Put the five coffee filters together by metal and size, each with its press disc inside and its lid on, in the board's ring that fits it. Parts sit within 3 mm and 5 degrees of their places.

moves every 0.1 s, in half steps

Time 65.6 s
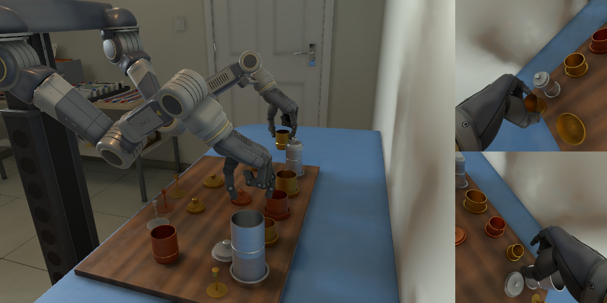C521 R505580402501600500600499498034t515513624i515581626m507543574r490540565l478540558e432567446 L538580497500600500415500552024t515482624i515428626m507456568r490459561l479459555e452571509

R407494481 L490402467502504501500
R403502480r500500501l501499501e470530500 L483420444502506501500e519456464
R403504480e471526499 L478444423500508500500e503464461
R403506480e470526496 L474474409500510500500
R404512478 L474500402500510500500
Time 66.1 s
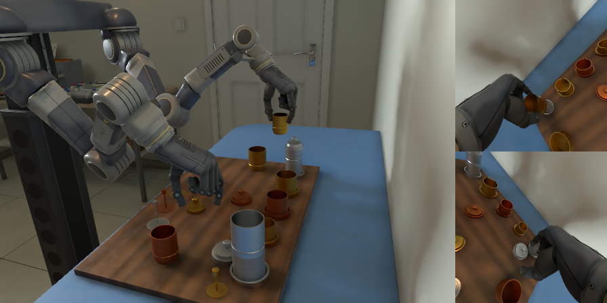C521 R482580397501600500600499498034t515513624i515581626m507543574r490540566l479539559e423575446 L534565480500600501418499557024t515482624i515428626m507456568r490459561l479459555e454562501

R407520481 L473514400498510499500
R413528483 L472520402498512499500
R439536488 L473524404500512500500
R470538494 L473522404500510500500
R490524499 L474522402498510499500
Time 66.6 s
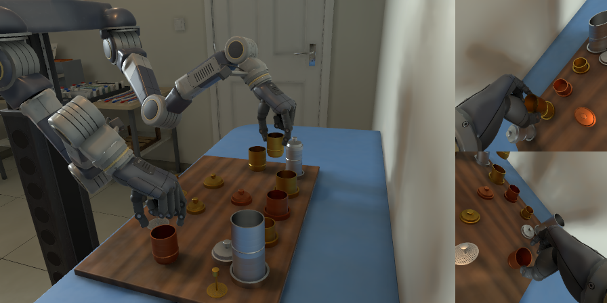C521 R463589393500600500600500498034t515513624i515581626m507543574r490540566l479539560e412583446 L526571450499600501425499566024t515482624i515428626m507456568r490459561l479459555e449561495

L473522404498510499500
L473522404498510499500e488480475
R497498503 L473522404498510499500e490474473
L473524404498510499500
L473524406499510497500
